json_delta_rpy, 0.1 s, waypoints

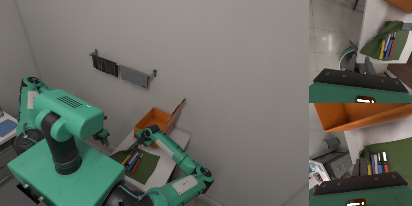R 548 44 93, 0 51 -86, 2 -86 -51, 2. L 419 200 111, 11 -27 -96, 1 -96 27, 28. Base. Camera -138 -368 1063, 72 33 -61, 49 -87 10

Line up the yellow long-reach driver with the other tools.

{"right": {"position": {"x": 5.5, "y": 13.3, "z": -1.8}, "rotation": {"roll": -4.8, "pitch": 0.1, "yaw": 0.0}, "grip": 0.03}, "left": {"position": {"x": -7.8, "y": -18.6, "z": -4.9}, "rotation": {"roll": 2.0, "pitch": -1.6, "yaw": 0.1}}, "base": {"forward": 0.3, "left": -0.5, "turn_left": 0.0}}
